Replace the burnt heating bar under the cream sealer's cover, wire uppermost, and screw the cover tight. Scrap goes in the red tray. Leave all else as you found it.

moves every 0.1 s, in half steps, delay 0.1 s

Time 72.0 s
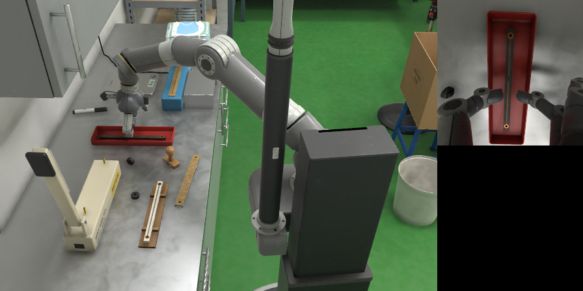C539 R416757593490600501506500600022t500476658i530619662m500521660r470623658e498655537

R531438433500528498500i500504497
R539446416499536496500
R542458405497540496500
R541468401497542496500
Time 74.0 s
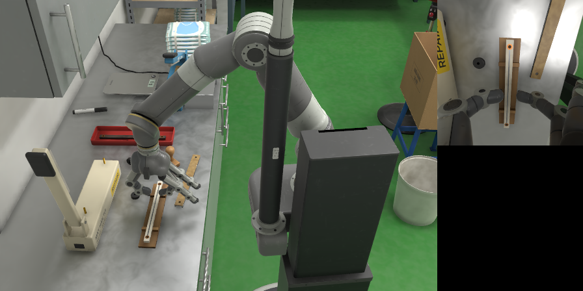C539 R448752503500600500600500492022t500476658i530624658m500521660r470624657e520618484

hold
R502500498
R498508486
R496518472
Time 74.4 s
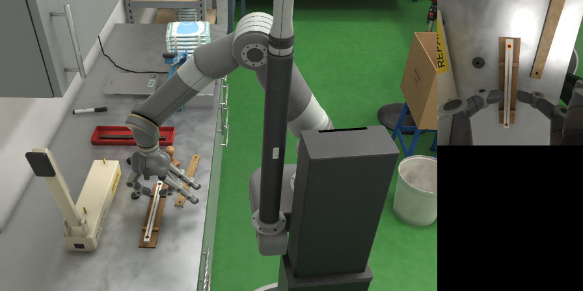C539 R448753502500600500600500492022t500476658i530624658m500521660r470624657e520618485

R496528472500498500500
R497534480
R499530490
R501522496
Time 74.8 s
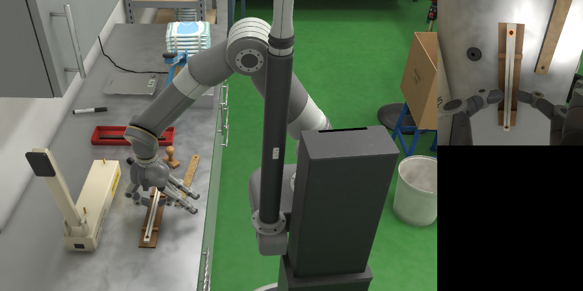C539 R447758497500600500600500493022t500476658i530624658m500521660r470624657e516620483

R502514498
R500510500t500505500m500495500
hold
R500502500t500505500m500495500
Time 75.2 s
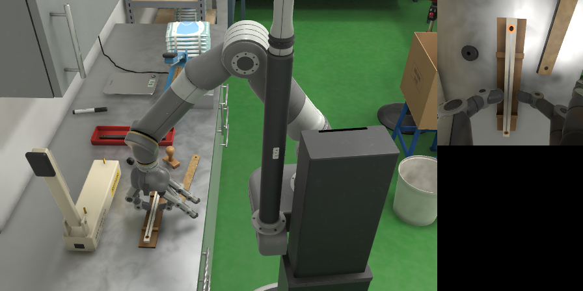C539 R447762497500600500600500493019t500478658i530624658m500520660r470624657e514622482

Rt500504500m500495500
Rt500499500m500495500
Rt500498500m500495500
Rm500495500
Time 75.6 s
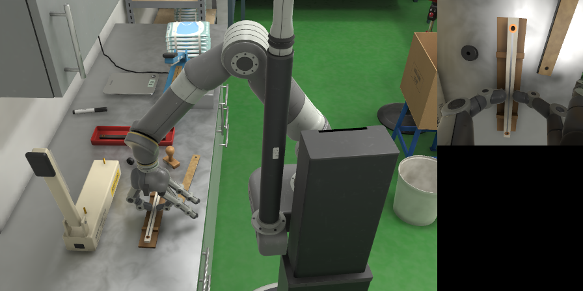C539 R447762497500600500600500493009t500481658i530624658m500514660r470624657e514622482

Rm500494500
R500498502t500501499m500499499
R500496502t500506498i500499501m500494496r500497503
R500492500t500511495i500495504m500488492r500495505
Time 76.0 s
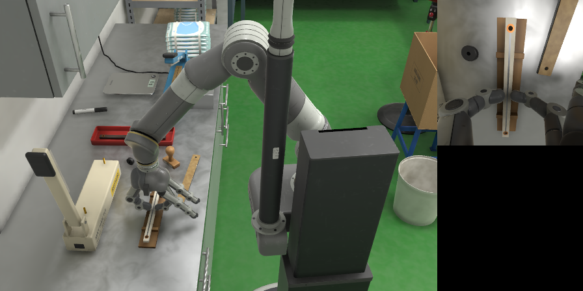C539 R447762497500600500600500493008t500479659i530624658m500510661r470624657e514622482

R500484500t500513493i500491507m500484489r500493506
R500476500t500512493i500491507r500492506
R492462503t500513493i500492506m500482489r500492506
R481448509i500492505r500492506
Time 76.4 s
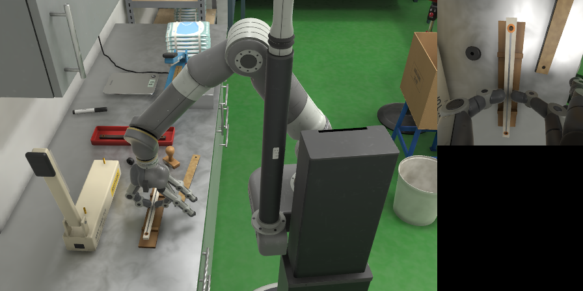C539 R447759497500600500600500493008t500480659i530616664m500511660r470617663e516620483

R461444522i500492505r500492505
R438444535i500492505r500492505
R423452541i500492505r500492505
R419460543i500492505r500492505
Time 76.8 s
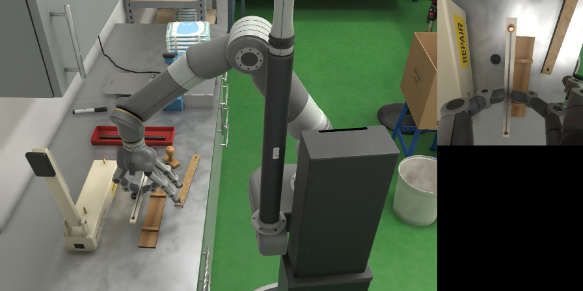C539 R436746503500600500600500493008t500480659i530606670m500511661r470607670e517620484

R415468544i500492504r500492505
R413476544
R417490540
R426500534i500497501
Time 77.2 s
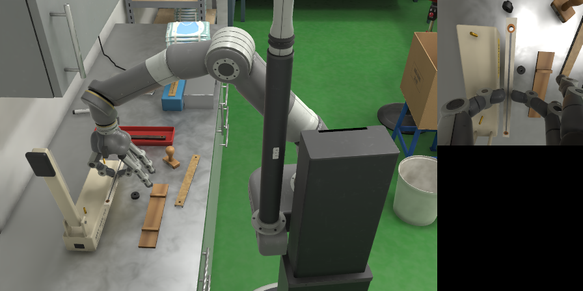C539 R420740511501600500600499493008t500480659i530598675m500511661r470599675e505628487

R447504525
R470506514
R487504506
hold
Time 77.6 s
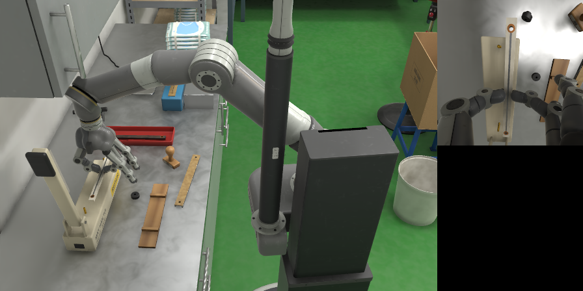C539 R408741517501600500600499493008t500480659i530595676m500511661r470598675e496636491

hold
hold
hold
hold
R490500485
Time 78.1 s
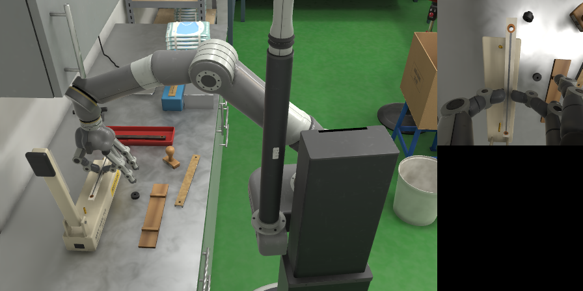C539 R407741517500600500600500493008t500480659i530595676m500511661r470598675e496636491

R478502473
R478506471500498500500
R483508478
R490510489
